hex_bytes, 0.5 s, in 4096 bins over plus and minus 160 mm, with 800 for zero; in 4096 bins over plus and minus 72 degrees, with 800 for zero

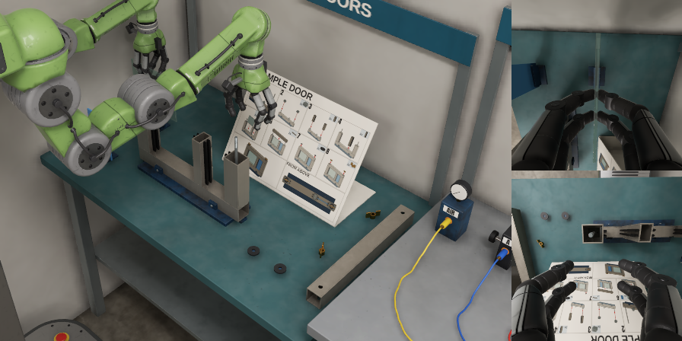R -7 1058 1477, -1 100 -1, -75 0 66, 64, tips 18 -41 147, 18 40 146, -18 40 146, -18 -41 147. L -299 1167 1838, 0 100 0, 67 -1 74, 0, tips 18 6 146, 18 -8 146, -18 -8 146, -18 6 146. Base. Camera 2121, 1 64 77, 100 -1 0

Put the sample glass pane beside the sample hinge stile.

8007FA8028008008007D28008008008008008008008008008008008004107494077FD80D80CFFF800800800800800800800800800800800800800800800
